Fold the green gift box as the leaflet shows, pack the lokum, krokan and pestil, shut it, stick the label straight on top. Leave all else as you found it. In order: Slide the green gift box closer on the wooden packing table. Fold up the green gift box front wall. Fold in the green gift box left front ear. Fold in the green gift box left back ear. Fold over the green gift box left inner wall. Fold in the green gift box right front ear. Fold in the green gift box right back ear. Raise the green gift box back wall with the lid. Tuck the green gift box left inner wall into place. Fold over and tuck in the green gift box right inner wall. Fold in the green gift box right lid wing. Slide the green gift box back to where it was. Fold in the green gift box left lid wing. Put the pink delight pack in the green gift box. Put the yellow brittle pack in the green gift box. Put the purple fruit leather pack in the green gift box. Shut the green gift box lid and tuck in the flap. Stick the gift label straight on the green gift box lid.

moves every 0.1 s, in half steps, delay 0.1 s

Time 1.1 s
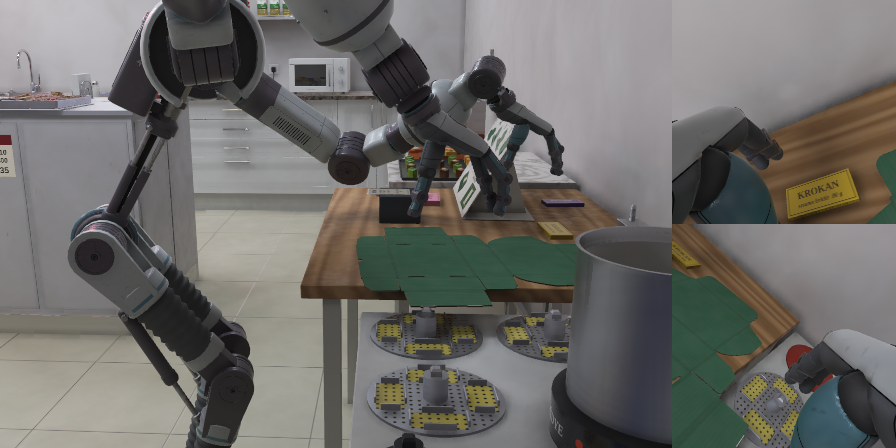C514 R550565530500600500598500519119t521486652i530630654m506630655e454429487 L619572656499600500402499482119t521513652i530370654m506370654e511572710

hold
R500482500t500503501i500497501m500496500 L500482500t500497501i500503501m500504500e510482514
R500454500t500507501i500493501m500493500 L500454500t500493501i500507501m500507500e525452535
R499448502t500510501i500490501m500490500 L499446502t500490501i500510501m500510500e526446538
R499468504t500511500i500490500m500490500 Lt500490500i500510500m500510500e514468521
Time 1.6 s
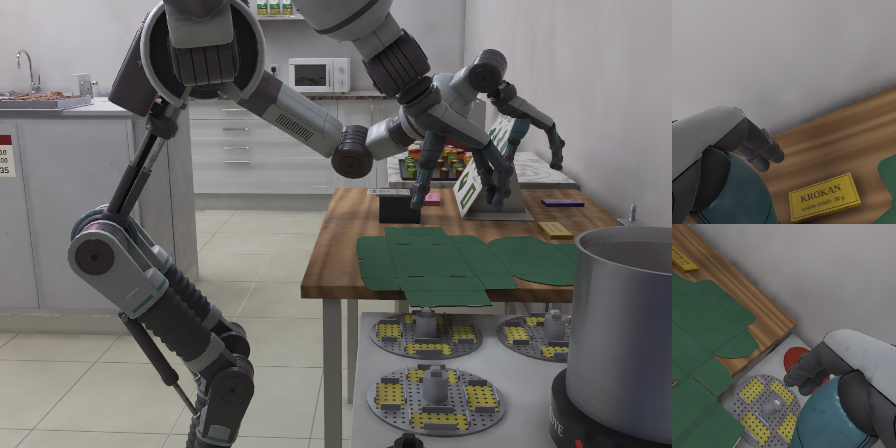C514 R550558530500600500598500519108t521494653i530622655m506623654e452421493 L619565656500600501402500482108t522506653i530378655m506377654e515565715

Rt500510500i500491500m500489500 Lt500490500i500509500m500511500
Rt500510500i500490500m500489500 L503500497t500490500i500510500m500511500
Rt500510500i500490500m500489500 Lt500489500i500510500m500511500
Rt500511500i500490500m500489500 Lt500489500i500510500m500511500
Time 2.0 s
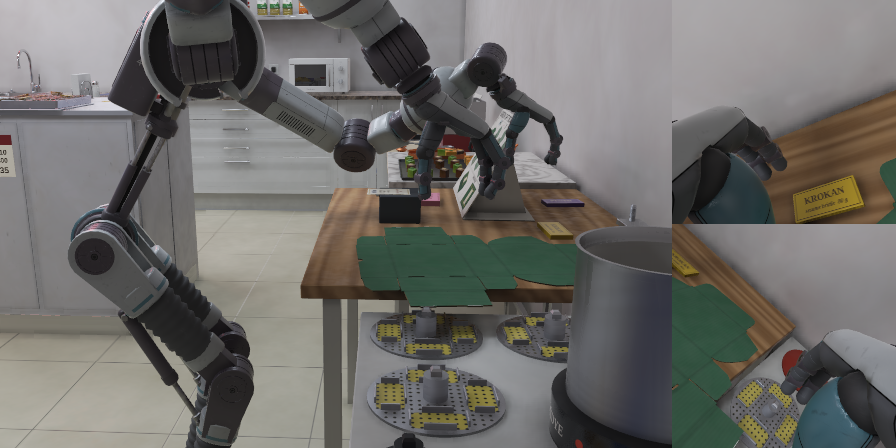C514 R550558530500600500598500519081t522507653i530609655m506609654e453420494 L619565656499600501402499482082t522493653i530391655m506391654e515564715

Rt500511500i500490500m500489500 Lt500489500i500510500m500511500
Rt500510500i500489500m500489500 L499500504t500490500i500511500m500511500
Rt500510500i500489500m500490500 L499500502t500490500i500511500m500511500
R500500500t500509500i500495500m500495500 Lt500491500i500505500m500505500
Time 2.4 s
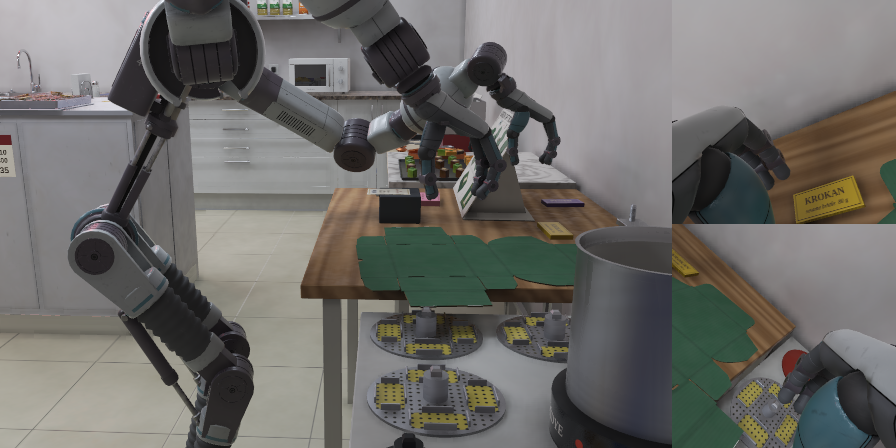C514 R550557530500600500598500519055t521520653i530595655m506595655e453420494 L619565657499600500402499482055t522480653i530405655m506405654e515564716

Rt500502500i500495500m500495500 Lt500498500i500505500m500505500
Rt500502500 Lt500498500
Rt500499500m500499500 Lt500501500m500501500
Rt500507499i500494499m500498499 Lt500493499i500506499m500502499 B499500500
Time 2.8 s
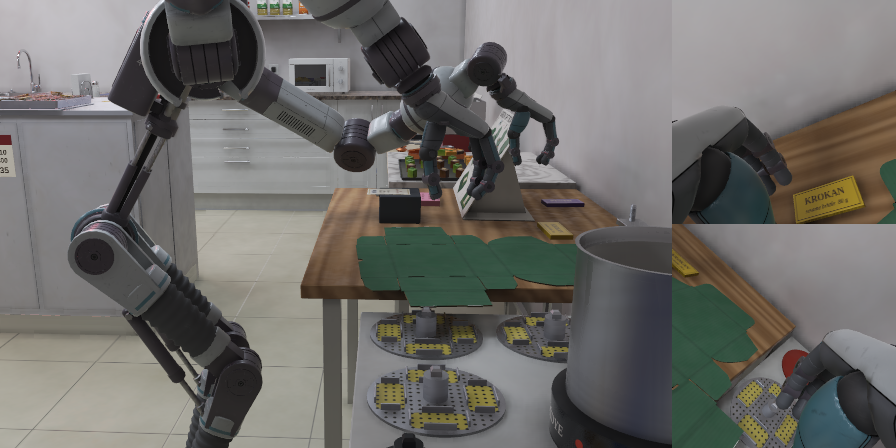C514 R550557530500600500598500519046t521523653i530590655m506591654e452420494 L619565656499600500402499482047t522477653i530410655m506410654e515564716

Rt500502500i500499500m500499500 Lt500498500i500501500m499500500 B494499498
Rt500504500i500498500m500498500 Lt500495500i500503500m500502500 B485498494
Rt500499500i500503500m500500501 Lt500501500i500498500m500500501 B473496490
Ri500502500 Li500498500 B462495486
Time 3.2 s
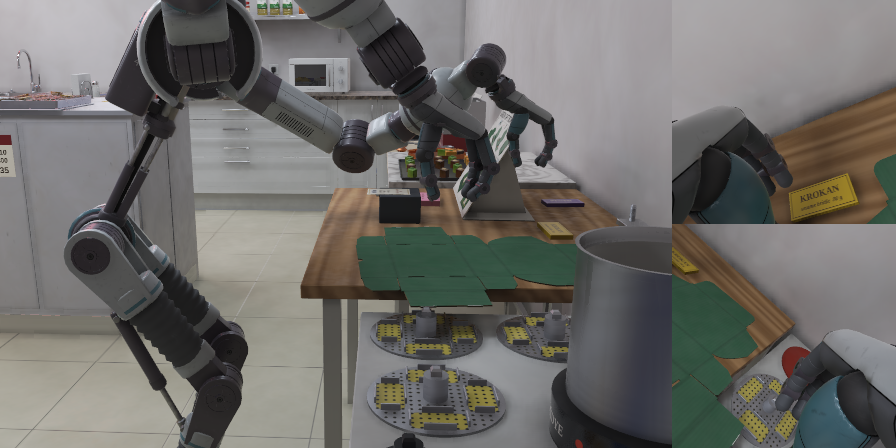C514 R546558528499600500598501518041t522527653i530588655m506589654e450419493 L617566654498600500402499483041t522472653i530413655m506411654e514564714

Rm500501500 Lm500499500 B452494482
B444494479
B437493477
B432492475
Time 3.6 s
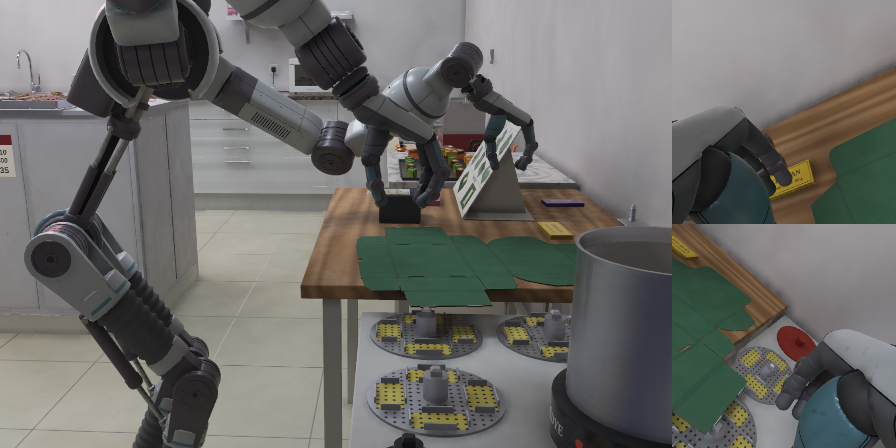C514 R517558513500600500599500512043t521526653i530590655m506590655e417419484 L595565634499600500401499489044t522474653i530410655m506410655e495564701

B429491474
B427491473
B427492473
B429492474
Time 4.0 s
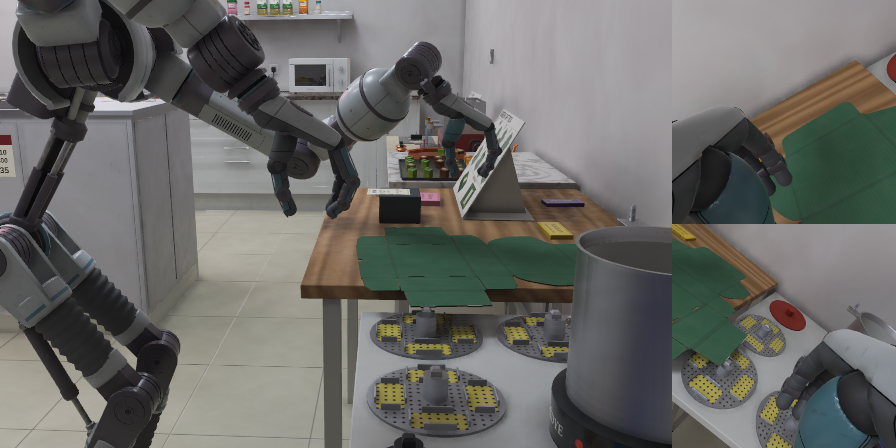C514 R484558499500600501600500506043t521526653i530590655m506590655e388419477 L570565615499600501400499495044t522474653i530410655m506410655e478564689

B434492475
B439493477
B446494479
B454494483
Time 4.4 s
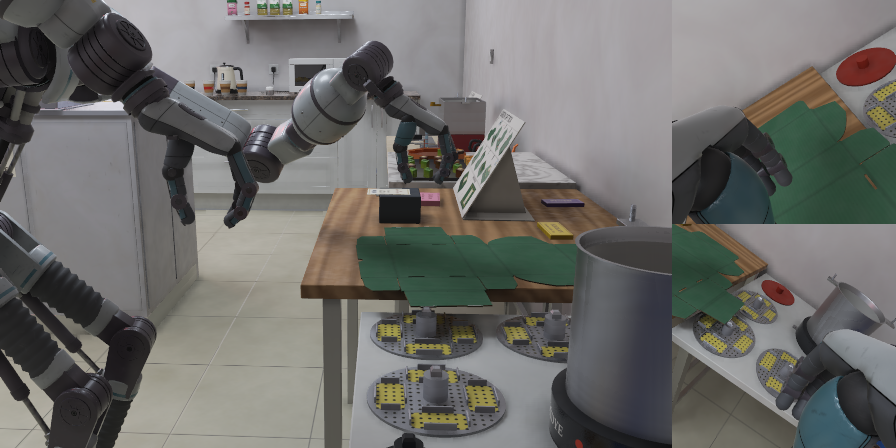C514 R446557486500600501600500498043t521526653i530590655m506590655e343420471 L540564595499600501400499503044t522474653i530410655m506410654e451564674

B464495487
B474497491
B485498494
hold
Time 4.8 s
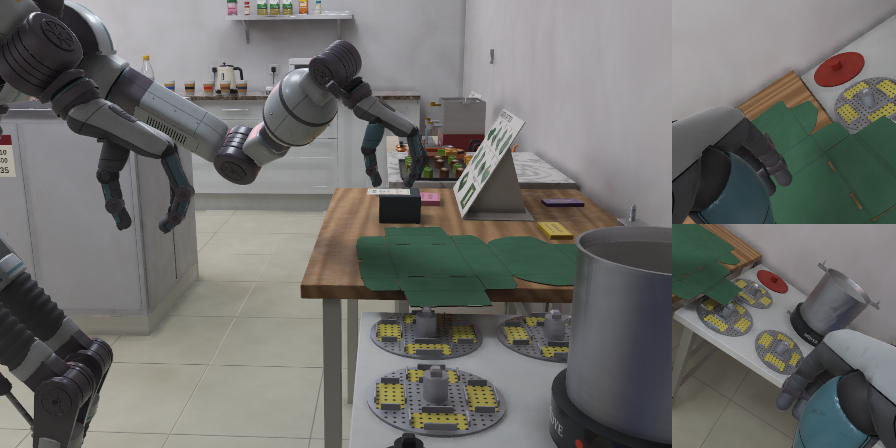C514 R430557481501600501600500495043t521526653i530590655m506590655e327420469 L527564587500600501400500505044t522474653i530410655m506410654e441564670

hold
hold
hold
hold
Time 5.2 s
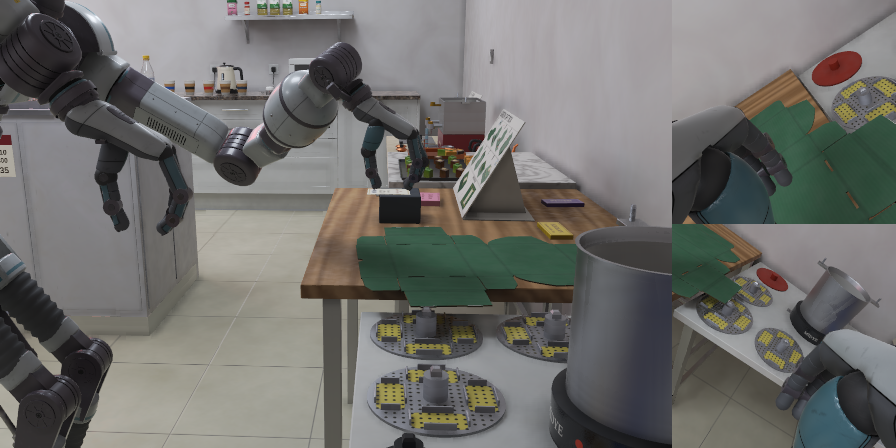C514 R431558481500600500600500495043t521526653i530590655m506590655e328420469 L529565587499600501400499506044t522474653i530410655m506410654e442564670

hold
hold
hold
hold
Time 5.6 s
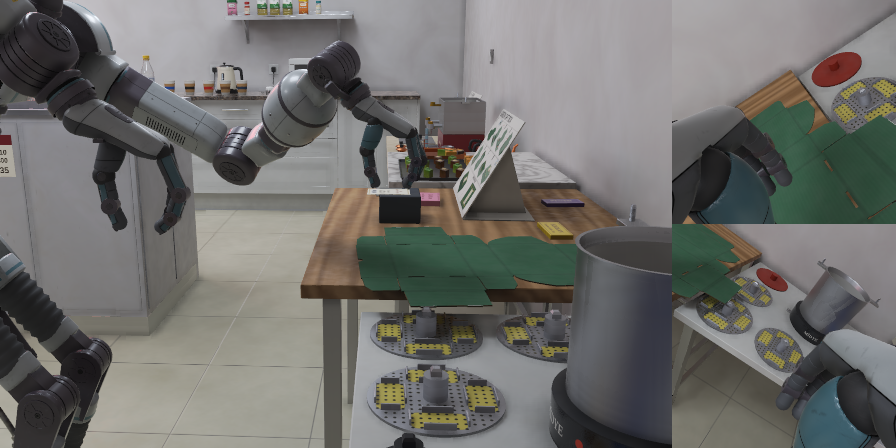C514 R430557481500600500600500495043t521526653i530590655m506590655e328420469 L528565587499600501400499506044t522474653i530410655m506410654e441564669

hold
hold
hold
R503500499
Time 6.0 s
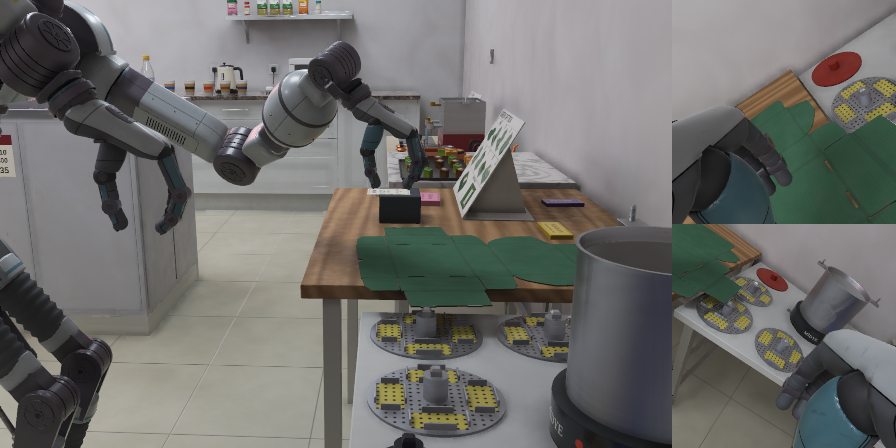C514 R430557481500600500600500495043t521526653i530590655m506590655e328420469 L528565587499600501400499506044t522474653i530410655m506410654e441564669

R506500495501500498500
R508502494
R511502491499500496500
R514502490499500496500
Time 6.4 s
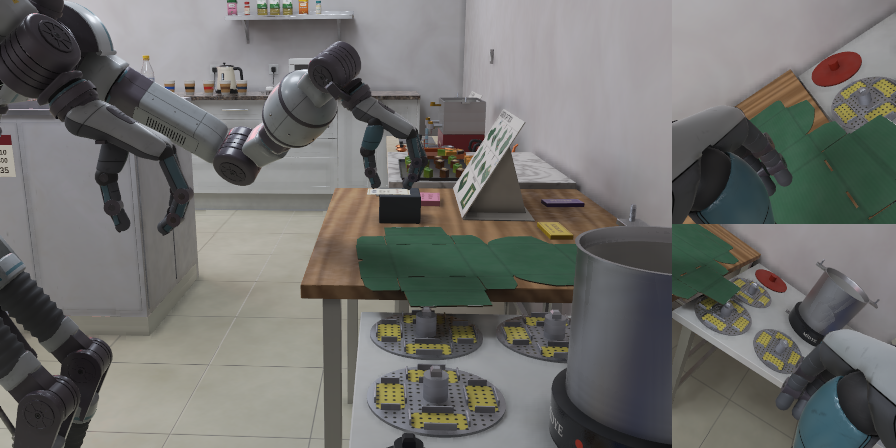C514 R432558480501600501600499495043t521526653i530590655m506590655e327420468 L528565587499600501400499506044t522474653i530410655m506410654e441564669

R518500489500500494500
R521502488500500494500
R524502484500500494500
R527504481500500494500
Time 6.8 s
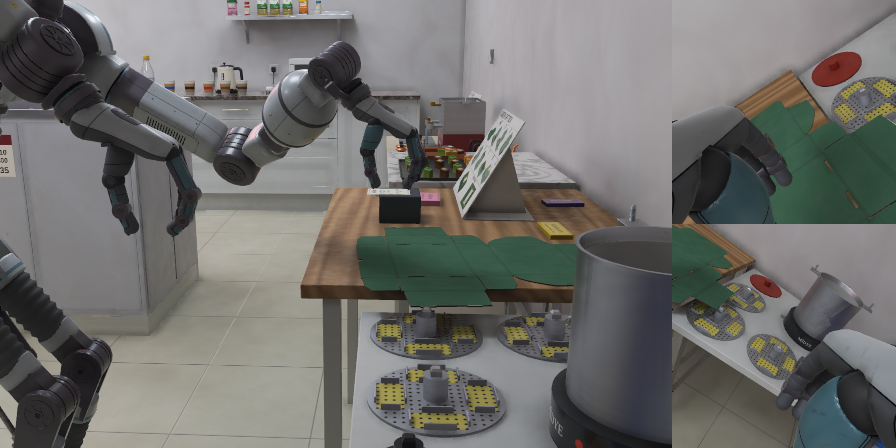C514 R436558478505600500600495495043t521526653i530590655m506590655e326425465 L528565587499600501400499506044t522474653i530410655m506410654e441564669

R529504482501502492500
R531504481499502489500
R534504477499502489500
R537506476499502489500e488558465
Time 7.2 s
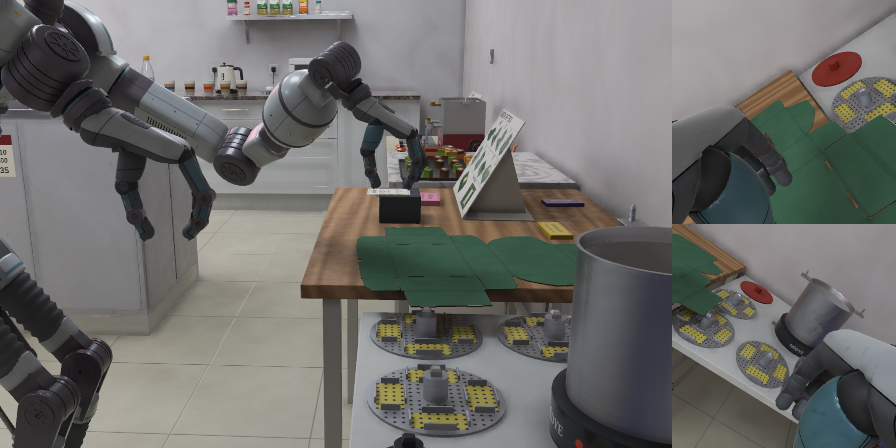C514 R443559473512599500599488494043t521526653i530590655m506590655e324435458 L528565587499600501400499506044t522474653i530410655m506410654e441564669

R541506475499502489500e489562463
R543506476499502489500e489568463
R546506475500502487500e492570464
R545508477502502488500e494574465
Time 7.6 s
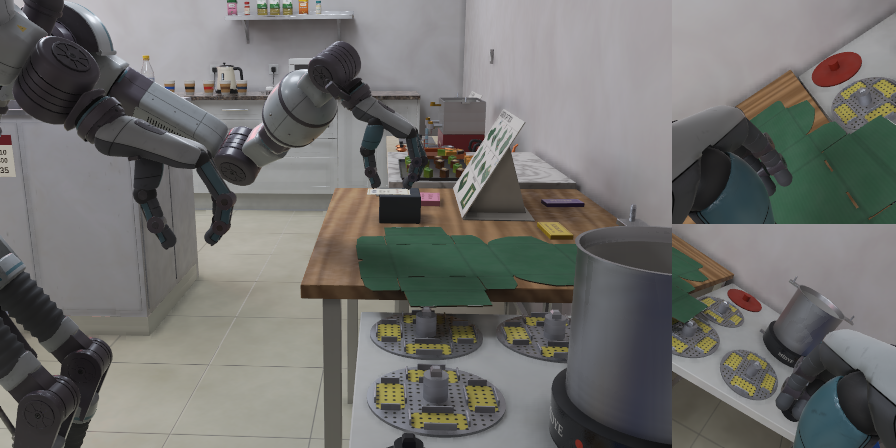C514 R452560469519598500598481492043t521526653i530590655m506590655e323447451 L528565587499600501400499506044t522474653i530410655m506410654e441564669

R548510475500504487500
R552512476500504487500
R555514478500504487500
R558512476500504487500e507590471
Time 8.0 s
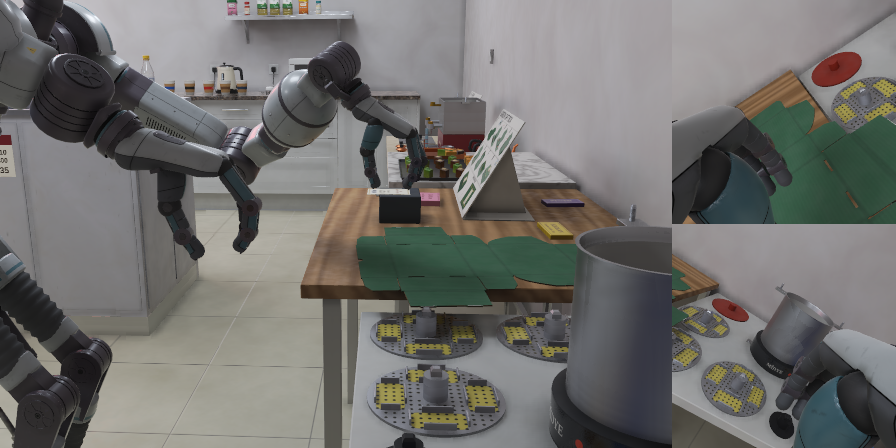C514 R461562464526597500596474490043t521526653i530590655m506590655e323459446 L528565587499600501400499506044t522474653i530410655m506410654e441564669

R559514481500504487500e511600472
R560516483502504488500e514600475
R562518484502504488500e523598480
R565518487502506488500e524596484
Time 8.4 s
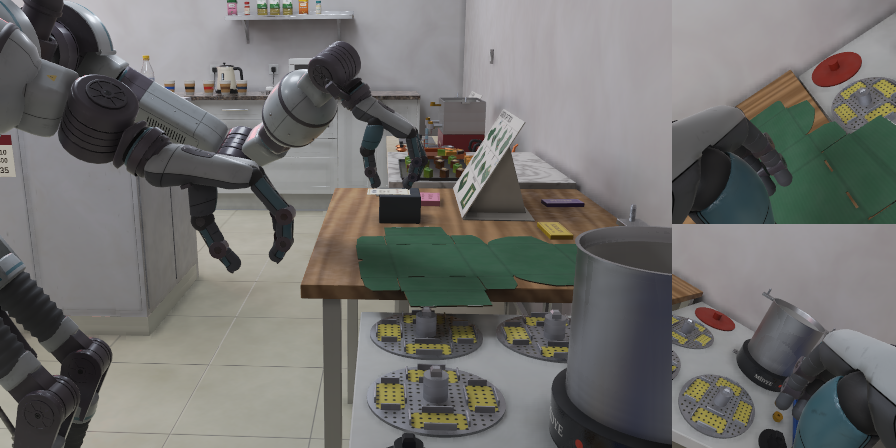C514 R475565460534594501593466487043t521526653i530590655m506590655e327481439 L528565587499600501400499506044t522474653i530410655m506410654e441564669

R566520490500506487500e529598488
R569520495499506489500
R572516498501506490500
R571524501503506490500
